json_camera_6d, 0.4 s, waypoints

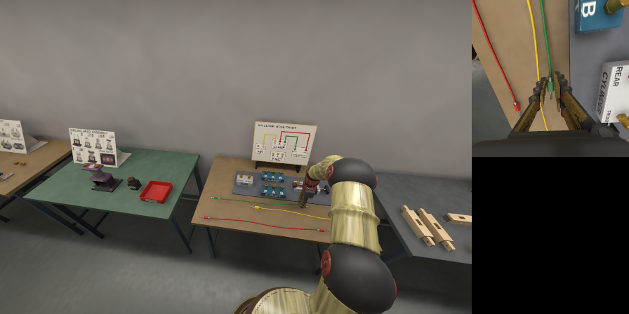R 425 303 1008, 3 77 63, 21 -62 75, 16. Base. Camera 960, 0 -74 -67
{"arm": {"position": [0.425, 0.303, 1.008], "rotation": [-0.976, -0.112, 0.186, 0.215, -0.625, 0.751], "gripper": 0.016}, "base": [0.000, 0.000, 0.000]}

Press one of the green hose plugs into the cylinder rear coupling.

{"arm": {"position": [0.426, 0.244, 0.968], "rotation": [-0.848, -0.519, 0.109, 0.401, -0.493, 0.772], "gripper": 0.000}, "base": [0.000, 0.000, 0.000]}
